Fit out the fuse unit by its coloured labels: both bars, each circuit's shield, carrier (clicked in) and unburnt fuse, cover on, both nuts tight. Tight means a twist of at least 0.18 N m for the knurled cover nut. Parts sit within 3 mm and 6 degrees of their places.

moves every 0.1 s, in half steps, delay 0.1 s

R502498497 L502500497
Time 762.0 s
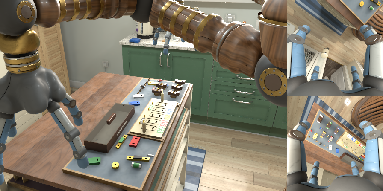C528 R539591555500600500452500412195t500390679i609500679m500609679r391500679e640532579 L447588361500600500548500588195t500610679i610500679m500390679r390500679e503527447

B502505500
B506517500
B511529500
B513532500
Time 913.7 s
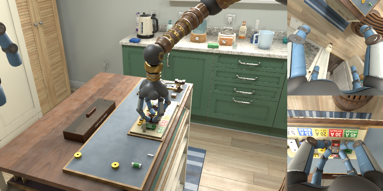C528 R511651488500600500411500453043t500468678i528508676m503531677r476492674e581543555 L429539339500600500548500588195t500610679i610500679m500390679r390500679e482478427

Rm499500501
Ri498498500
Rr498501501
hold
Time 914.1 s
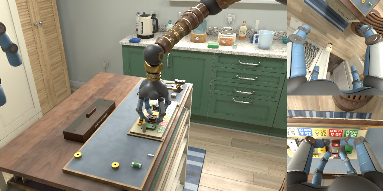C528 R511651488500600500411500454050t500465679i535501679m500535678r466499679e581543555 L429539339500600500548500588195t500610679i610500679m500390679r390500679e482478427

hold
R501486498t500498500i502499500m500502500r498501500
R503468499
R503442506e501466514
R505428519e509454521
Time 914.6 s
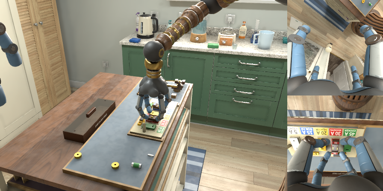C528 R511646488500600500411500454053t500464679i537500679m500536679r464500679e581541556 L429539339500600500548500588195t500610679i610500679m500390679r390500679e482478427

R510442556e533452530
R517468595500502500500e561460534
R521488618e573464534
R522496623e569468528
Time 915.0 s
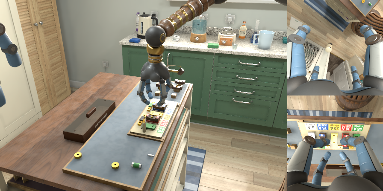C528 R513636503500600500411500454054t500463679i537500679m500536679r464500679e589531563 L429539338500600500548500588195t500610679i610500679m500390679r390500679e482478427

R522500623500502500500e563470522
R522498620
R521498618500502500500
R521498618
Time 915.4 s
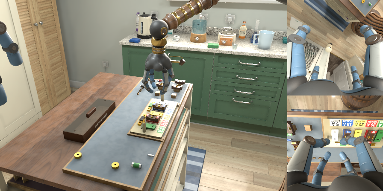C528 R518636530500600500411500455054t500463679i537500679m500536679r464500679e605524568 L429539339500600500548500588195t500610679i610500679m500390679r390500679e482477427

R521498618e539480508
R521498618503502499500
R519500617
R519504609502502501500e518500501
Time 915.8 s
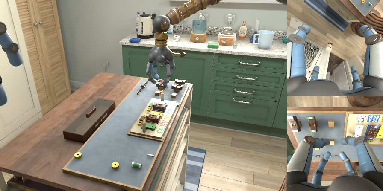C528 R523636556500600500410500456054t500463679i537500679m500536679r464500679e615521570 L429539339500600500548500588195t500610679i610500679m500390679r390500679e482478427

R515516587e510508499
R513526562e498520496
R507532536e491524495
R504528518e484522496
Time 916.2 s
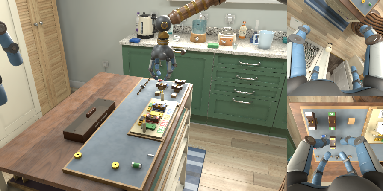C528 R526641574500600499410500457054t500463679i537500679m500536679r464500679e619522570 L429539339500600500548500588195t500610679i610500679m500390679r390500679e482478427

R502522504
R503516499502502501500
R501508498
R501504498
